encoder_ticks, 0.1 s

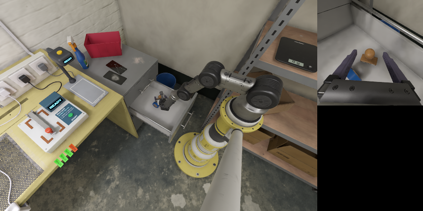R joints -12 97 49 16 -121 41 -18, 529 -24 67, 66 -44 -61, -56 -83 -1, 77. Camera 49 453 1044, 37 -36 -86, -69 -72 0
1910,3151,2604,2234,673,2516,1838,77

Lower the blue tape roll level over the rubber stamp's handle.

1871,3079,2664,2264,734,2538,1899,80
